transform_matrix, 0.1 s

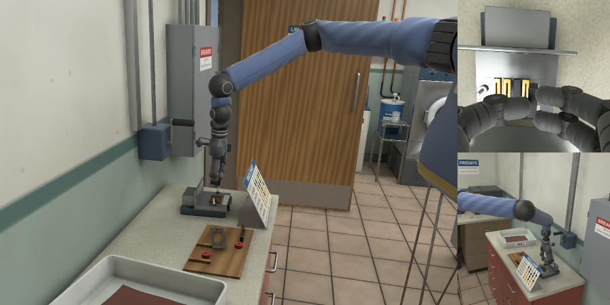R 693 -584 117, 5 -7 -100, -15 -99 6, 4, tips 0 -15 159, 15 11 161, -15 11 160. Camera 676 745 650, -2 -95 -30, -100 1 3
matrix: 0.988 -0.147 0.047 0.693 -0.143 -0.987 -0.069 -0.584 0.056 0.062 -0.997 0.117; gripper: 0.004; thumb: 0.000 -0.015 0.159; index: 0.015 0.011 0.161; middle: -0.015 0.011 0.160

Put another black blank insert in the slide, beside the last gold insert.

matrix: 0.988 -0.152 0.041 0.696 -0.149 -0.987 -0.068 -0.594 0.050 0.061 -0.997 0.085; gripper: 0.000; thumb: 0.000 -0.007 0.155; index: 0.015 0.005 0.158; middle: -0.015 0.005 0.157
